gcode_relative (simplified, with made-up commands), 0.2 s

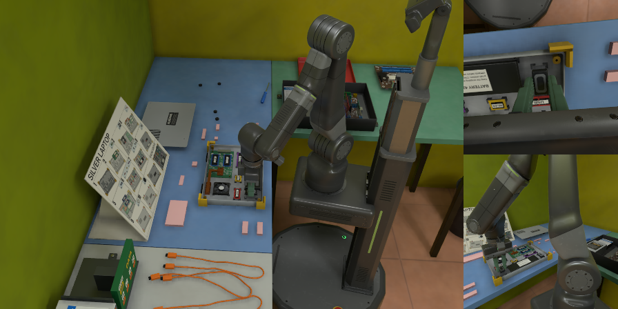R 296 208 44, 0 0 -100, -17 98 0, 20. Base. Camera 95 1314 1151, 18 -74 -65, -97 -24 0

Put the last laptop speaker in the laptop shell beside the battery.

G91 G1 X0.3 Y-0.4 Z-3.3 A0.0 B0.0 C0.0 S0.0
